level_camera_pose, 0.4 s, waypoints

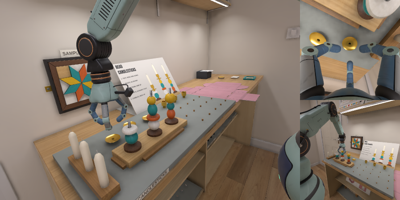R -156 224 453, 1 100 -1, -75 0 -66, 49, tips 0 -33 134, 28 17 133, -28 16 133. Base. Camera 1109, -3 31 95, 100 9 0
R461556363501600499425500434049t500500500i500500500m500500500 B500500500

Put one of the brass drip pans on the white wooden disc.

R461570363500600500425500434050
